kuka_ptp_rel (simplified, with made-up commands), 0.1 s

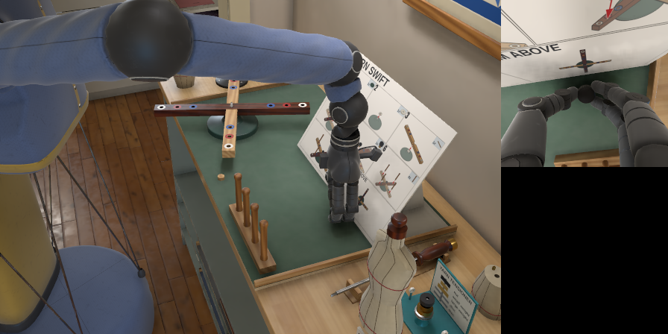R joints 112 29 -127 88 -65 20 -134, 864 -236 39, -1 -1 -100, 20 -98 0, 20, tips 0 -21 176, 15 20 178, -15 22 178. Torso joints 584. Camera 760 -1192 862, -8 80 -60, 100 8 -2

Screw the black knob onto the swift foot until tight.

PTP_REL {A1 0.68, A2 0.08, A3 0.15, A4 0.37, A5 -0.44, A6 0.45, A7 -0.37}
GRIP(4.9)
